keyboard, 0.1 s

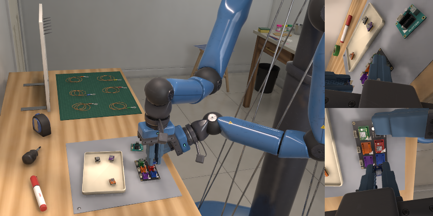R 20 599 811, 0 100 0, 93 0 36, 14. L 12 631 882, -87 43 -24, 30 85 44, 0. Camera 1461, 4 46 89, 100 -8 0

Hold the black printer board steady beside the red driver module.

R> f6 e1 x14
